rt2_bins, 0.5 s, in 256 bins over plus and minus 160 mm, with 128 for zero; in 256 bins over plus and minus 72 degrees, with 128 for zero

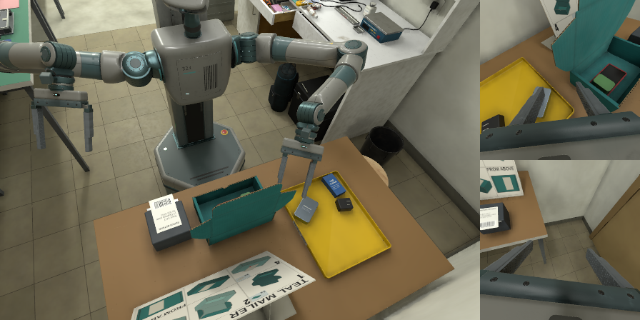R 380 -513 199, 62 -28 -73, -41 -91 1, 128. L 726 107 100, 59 -44 -67, -59 -81 1, 76. Base. Camera 1040 -270 897, -50 28 -82, 39 92 7

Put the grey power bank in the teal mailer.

0 128 128 128 128 128 128 0 151 168 111 127 126 102 105 128 128 128
